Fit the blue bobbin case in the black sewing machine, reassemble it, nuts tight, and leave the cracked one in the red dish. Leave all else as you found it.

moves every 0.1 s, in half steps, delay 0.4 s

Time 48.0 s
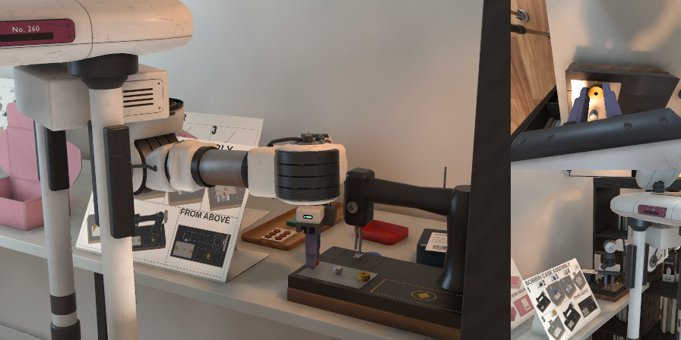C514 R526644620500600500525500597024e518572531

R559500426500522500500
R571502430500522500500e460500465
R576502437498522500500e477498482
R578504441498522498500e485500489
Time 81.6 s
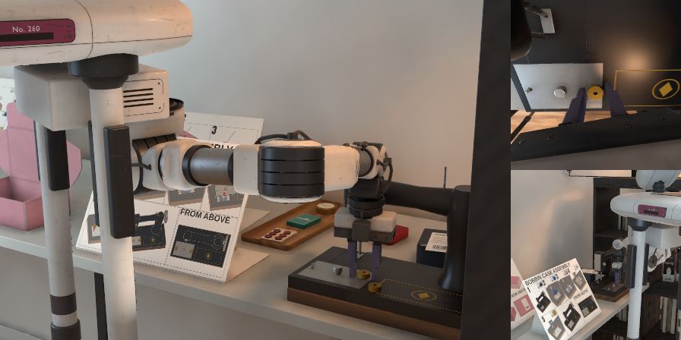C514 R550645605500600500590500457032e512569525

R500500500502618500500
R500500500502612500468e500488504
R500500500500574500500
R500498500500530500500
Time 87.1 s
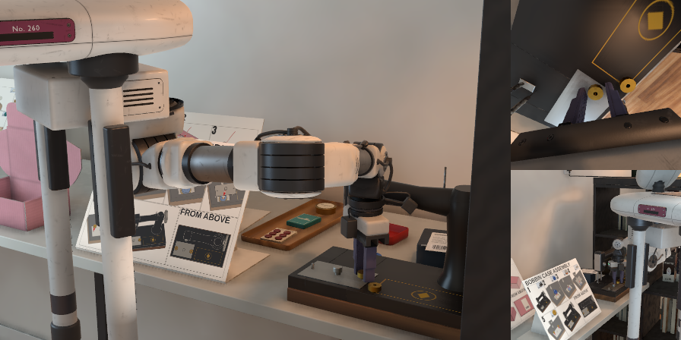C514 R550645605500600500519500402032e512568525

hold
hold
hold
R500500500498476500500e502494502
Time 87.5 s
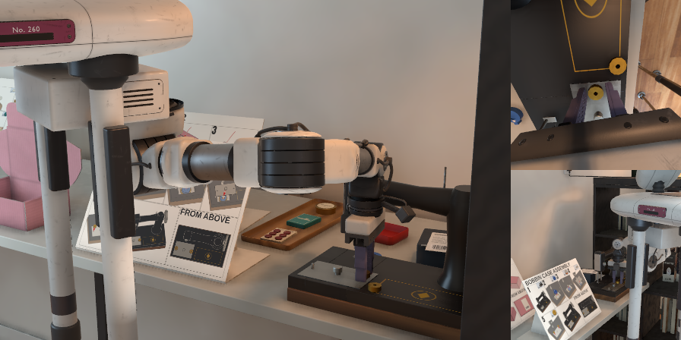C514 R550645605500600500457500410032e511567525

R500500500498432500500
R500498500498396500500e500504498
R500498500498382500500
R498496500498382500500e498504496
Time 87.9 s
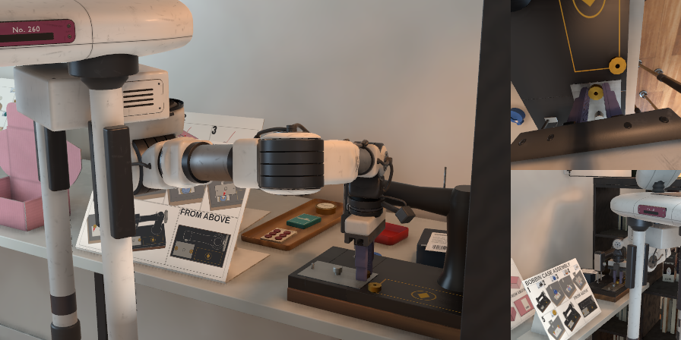C514 R550645605500600500458500409024e511567525

R500496498498382500500
R500496498498382500500e502502502
R500496498498382500500
R500496498498380500500e500504498
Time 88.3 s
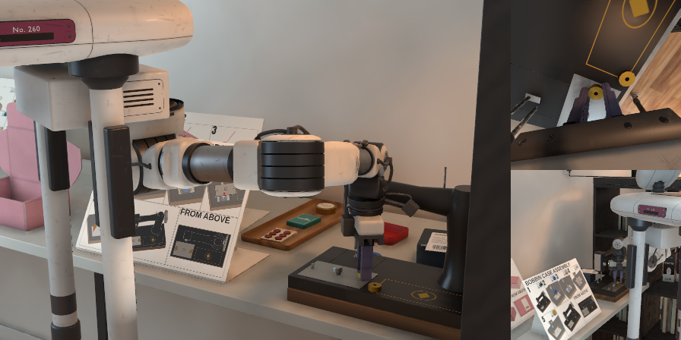C514 R550645605500600500517500401024e511568525

R500496498498380500500
R500496498498382498500e498498498
R500496498500382498500
R500496498500382500500e498502498
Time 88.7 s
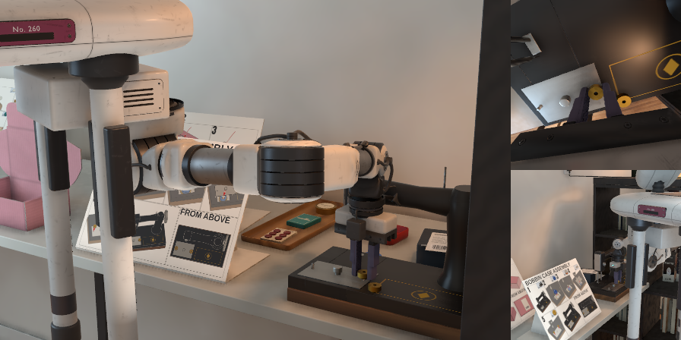C514 R550645605500600500584500446024e511570525

R500500498498382500500
R500500498498382500500e500504498
R500500498498382500500
R500500500500406500500e500500500
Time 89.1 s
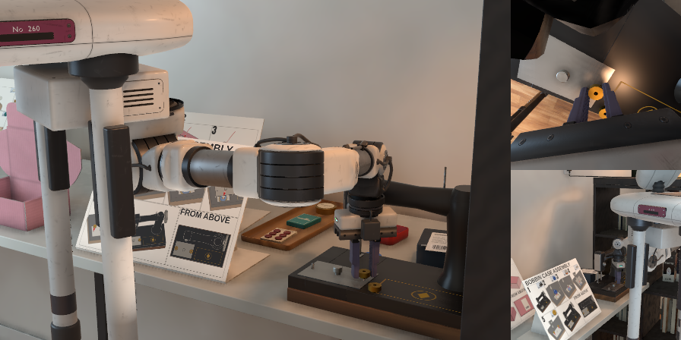C514 R550645605500600501597500526024e511571524

R500500500500450500500
hold
hold
hold
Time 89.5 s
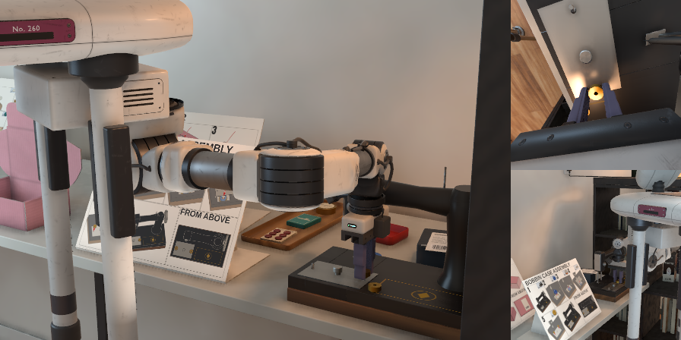C514 R550644605500600500546500589024e511573524

R507484490500504500500
R514472477500512500500
R531476448498526498500
R541494430500536500500
R543510431500536500500e471502476
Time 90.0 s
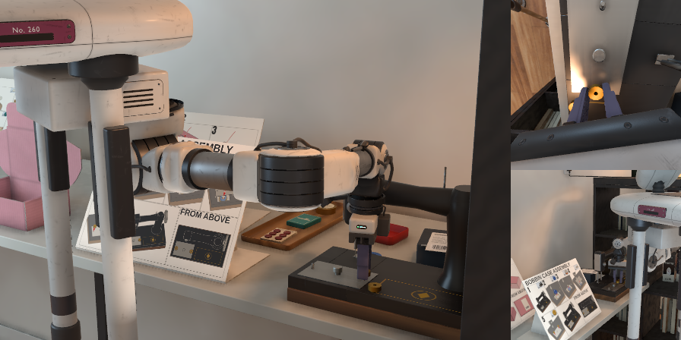C514 R550644605499600500526500597024e511572524

R534520444500530500500
R518528469
R507530486500506500500
R500522498
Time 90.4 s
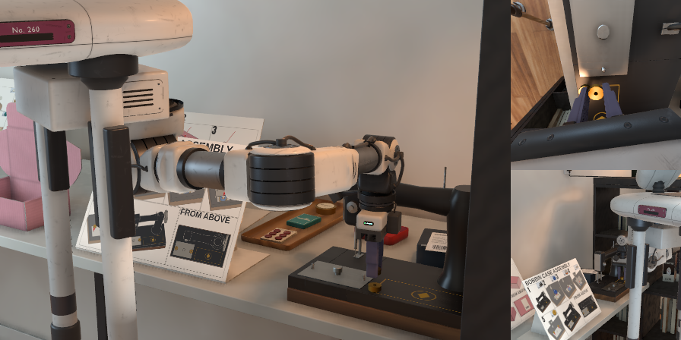C514 R555641596500600500540500591024e507572520

hold
hold
R500502502500500500511
hold
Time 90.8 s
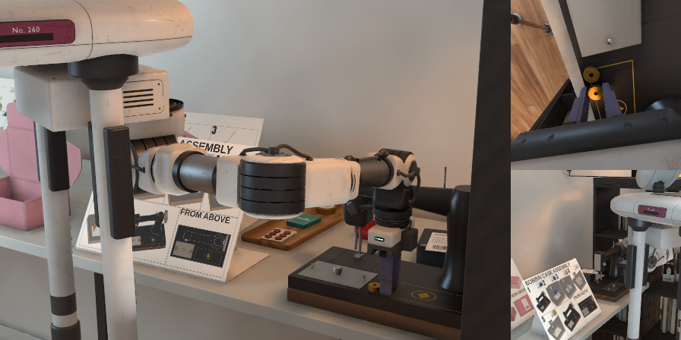C514 R559646589499600500552500585024e504574518

hold
hold
R500488500
R498466502500502500500
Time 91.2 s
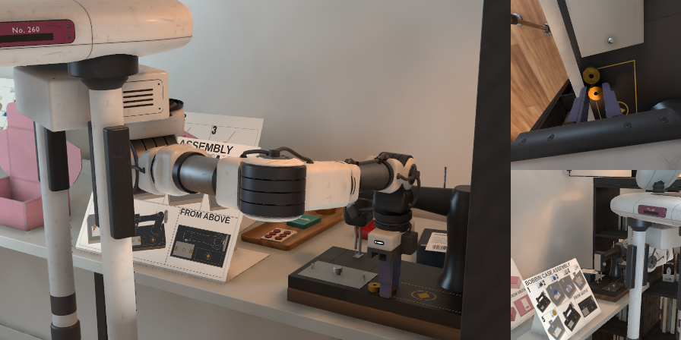C514 R559647588500600500553500585026e504574518

R489456511500516500500e498472502
R472468526500538500500e502470506
R459484539500556500500
R455494543500564500500
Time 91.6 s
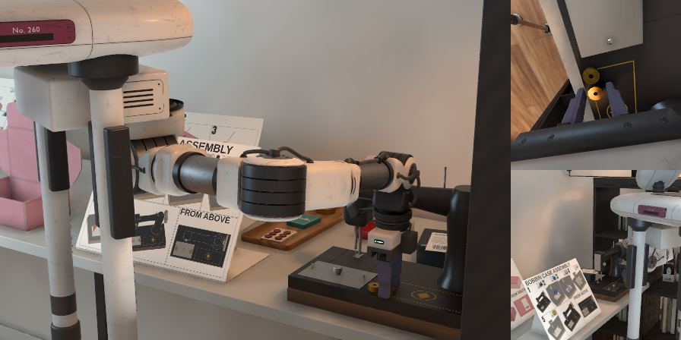C514 R559645589500600500553500585035e504574518

R455498545500564500500
R455500543500564500500e513486513
R453498545500564500500e517482519
R453498547502564500500e517484519
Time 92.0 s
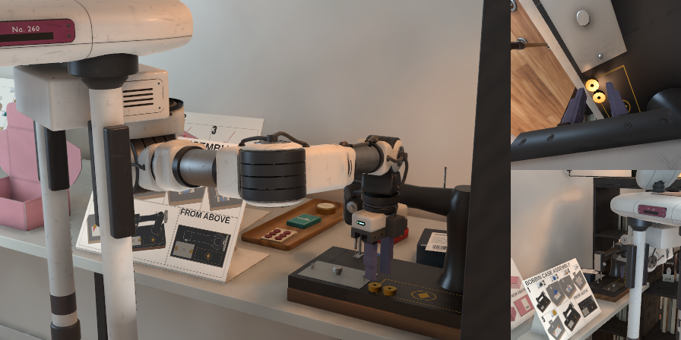C514 R554640594500600500575500567035e505569519

R455498549502554502497e521488521
R463500548502536502500
R476500537500520500500
R489500517
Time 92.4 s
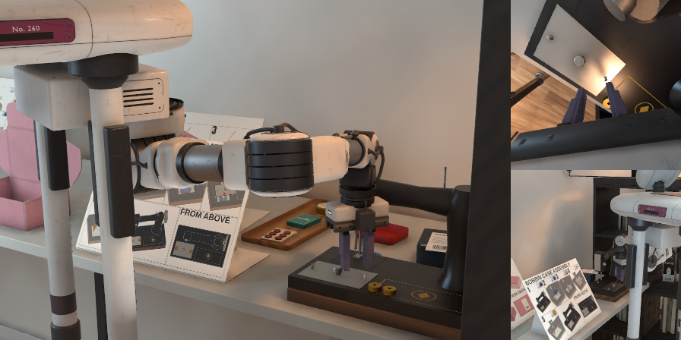C514 R544639603501600500596500528035e507566521

hold
R500500500
hold
hold
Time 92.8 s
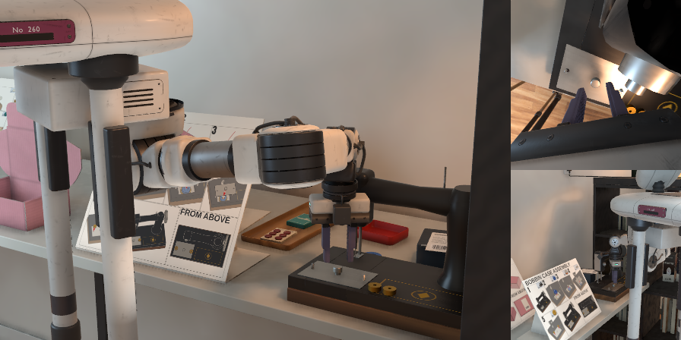C514 R538639612500600500600500504032e512565526

hold
R502514502
R502528504
R502534502
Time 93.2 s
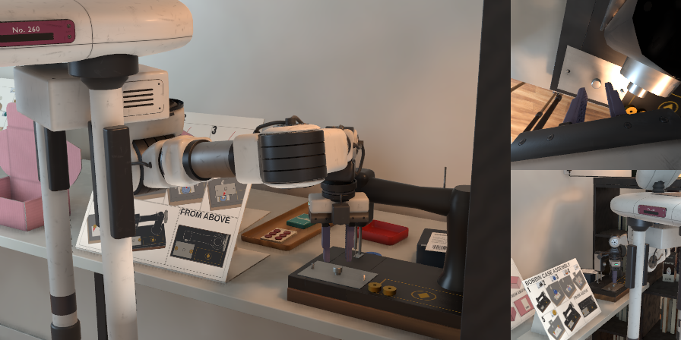C514 R538639612500600500600500504032e512565526

R502530500
R500518498
R500508500
hold
hold
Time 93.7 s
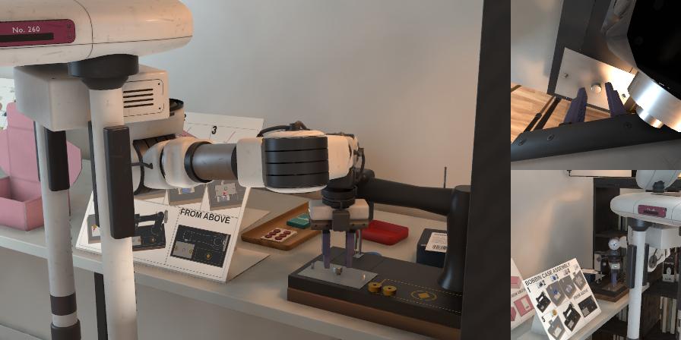C514 R538643612500600500600500504032e513567527

hold
R500498500500500500468
hold
R500500500
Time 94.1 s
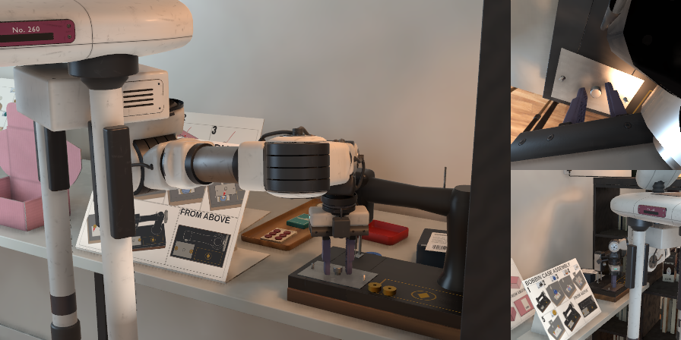C514 R538646612500600500600500504032e514569527

hold
hold
hold
hold
hold
